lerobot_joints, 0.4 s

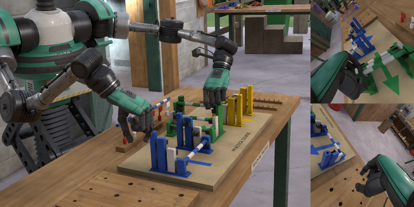R joints 56 11 -10 74 36 -90 -27, 640 -165 964, -1 0 -100, 77 64 -1, 12, tips 15 28 124, 15 66 125, 6 43 74, -10 40 66, -21 39 60. L joints 79 54 -77 75 114 -67 -60, 557 253 906, -4 -1 -100, -30 95 0, 0, tips 18 -36 106, 19 -56 107, 7 -45 62, -10 -42 56, -22 -42 51. Torso joints 258. Base. Camera 1338 -812 1345, -67 68 -30, 73 68 -6
{"right_j1.pos": 55.6, "right_j2.pos": 11.0, "right_j3.pos": -9.8, "right_j4.pos": 74.4, "right_j5.pos": 36.1, "right_j6.pos": -89.9, "right_j7.pos": -26.6, "right_grip.pos": 13, "right_thumb_x.pos": 14.7, "right_thumb_y.pos": 27.8, "right_thumb_z.pos": 124.4, "right_index_x.pos": 15.2, "right_index_y.pos": 66.2, "right_index_z.pos": 125.1, "right_middle_x.pos": 6.4, "right_middle_y.pos": 43.4, "right_middle_z.pos": 74.1, "right_ring_x.pos": -9.9, "right_ring_y.pos": 40.0, "right_ring_z.pos": 65.6, "right_little_x.pos": -21.5, "right_little_y.pos": 39.2, "right_little_z.pos": 59.8, "left_j1.pos": 79.2, "left_j2.pos": 54.3, "left_j3.pos": -77.1, "left_j4.pos": 74.6, "left_j5.pos": 113.6, "left_j6.pos": -67.3, "left_j7.pos": -60.2, "left_grip.pos": 0, "left_thumb_x.pos": 17.5, "left_thumb_y.pos": -35.7, "left_thumb_z.pos": 105.8, "left_index_x.pos": 18.7, "left_index_y.pos": -56.4, "left_index_z.pos": 107.3, "left_middle_x.pos": 6.7, "left_middle_y.pos": -45.3, "left_middle_z.pos": 62.3, "left_ring_x.pos": -9.9, "left_ring_y.pos": -42.1, "left_ring_z.pos": 56.0, "left_little_x.pos": -21.9, "left_little_y.pos": -41.8, "left_little_z.pos": 50.7, "t1.pos": 257.8, "forward.pos": 0.0, "left.pos": 0.0, "turn_left.pos": 0.0}

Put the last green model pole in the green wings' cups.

{"right_j1.pos": 55.6, "right_j2.pos": 11.0, "right_j3.pos": -9.8, "right_j4.pos": 74.4, "right_j5.pos": 36.1, "right_j6.pos": -89.9, "right_j7.pos": -26.6, "right_grip.pos": 12, "right_thumb_x.pos": 14.8, "right_thumb_y.pos": 27.8, "right_thumb_z.pos": 124.4, "right_index_x.pos": 15.1, "right_index_y.pos": 65.9, "right_index_z.pos": 125.0, "right_middle_x.pos": 6.4, "right_middle_y.pos": 43.5, "right_middle_z.pos": 74.3, "right_ring_x.pos": -9.9, "right_ring_y.pos": 40.0, "right_ring_z.pos": 65.1, "right_little_x.pos": -21.3, "right_little_y.pos": 39.2, "right_little_z.pos": 59.8, "left_j1.pos": 78.2, "left_j2.pos": 54.0, "left_j3.pos": -77.1, "left_j4.pos": 74.3, "left_j5.pos": 113.5, "left_j6.pos": -66.6, "left_j7.pos": -60.8, "left_grip.pos": 1, "left_thumb_x.pos": 18.6, "left_thumb_y.pos": -45.4, "left_thumb_z.pos": 100.1, "left_index_x.pos": 20.6, "left_index_y.pos": -46.4, "left_index_z.pos": 100.6, "left_middle_x.pos": 6.7, "left_middle_y.pos": -45.4, "left_middle_z.pos": 62.3, "left_ring_x.pos": -10.4, "left_ring_y.pos": -41.6, "left_ring_z.pos": 56.7, "left_little_x.pos": -21.5, "left_little_y.pos": -41.9, "left_little_z.pos": 50.5, "t1.pos": 257.8, "forward.pos": 0.0, "left.pos": -0.1, "turn_left.pos": 0.0}
